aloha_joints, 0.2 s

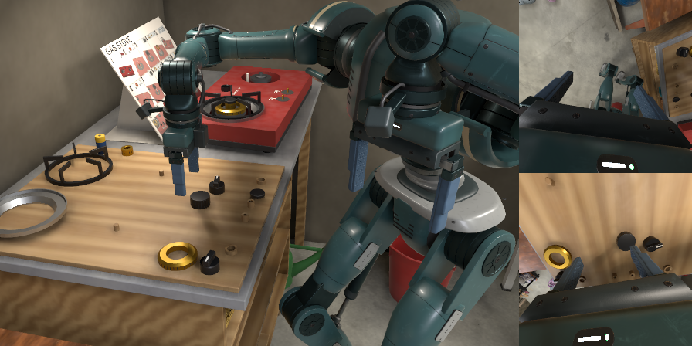R joints 83 45 -82 109 -94 94 100, 433 -179 106, 0 0 -100, -59 -80 0, 86. L joints 119 70 -89 126 -64 106 -107, 315 272 269, 0 0 -100, 22 -98 0, 110. Torso joints 347. Base. Camera 699 643 586, -41 -78 -48, -89 46 0
[2.085, 1.215, -1.553, 2.207, -1.115, 1.854, -1.864, 1.00, 1.440, 0.793, -1.435, 1.902, -1.641, 1.645, 1.737, 0.78, 0.347, 0.000, 0.000, 0.000]

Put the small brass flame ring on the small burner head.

[2.084, 1.217, -1.554, 2.208, -1.117, 1.853, -1.865, 1.00, 1.430, 0.613, -1.450, 1.744, -1.676, 1.628, 1.756, 0.78, 0.347, 0.000, 0.000, 0.000]
